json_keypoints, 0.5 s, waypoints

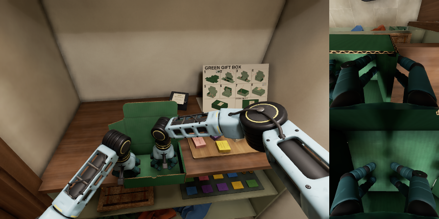R 514 -100 836, 0 -1 -100, 12 99 -1, 29, tips 18 -24 130, 19 20 129, -19 21 129, -19 -26 130. L 506 54 850, 14 -1 -99, 13 99 0, 29, tips 19 21 131, 19 -24 131, -19 -22 131, -19 21 131. Base. Head -13 38. Camera 133 -19 1444, 77 -17 -61, -22 -98 0
{"right": {"points": [514.2, -98.7, 955.9, 511.2, -124.1, 836.1, 517.2, -75.8, 835.6], "thumb": [18.3, -24.4, 129.6], "index": [18.6, 20.5, 128.9], "middle": [-18.6, 21.0, 129.0], "ring": [-18.6, -26.4, 129.7]}, "left": {"points": [489.7, 55.3, 968.7, 509.3, 77.7, 849.9, 502.8, 29.4, 849.7], "thumb": [18.5, 21.1, 131.1], "index": [18.6, -23.8, 130.9], "middle": [-18.6, -22.1, 131.2], "ring": [-18.6, 21.1, 131.3]}, "base": [0.0, 0.0, 0.000], "head": [-0.220, 0.659]}

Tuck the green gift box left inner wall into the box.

{"right": {"points": [513.6, -100.7, 968.9, 509.4, -129.2, 848.9, 516.7, -72.4, 848.8], "thumb": [18.3, -27.0, 130.7], "index": [18.6, 26.6, 130.6], "middle": [-18.6, 26.8, 130.6], "ring": [-18.6, -27.0, 130.7]}, "left": {"points": [486.2, 63.6, 968.8, 510.9, 71.1, 851.1, 508.2, 51.3, 851.0], "thumb": [18.5, -0.6, 122.5], "index": [18.6, 7.2, 117.3], "middle": [-18.6, 9.9, 116.3], "ring": [-18.6, -10.9, 116.1]}}
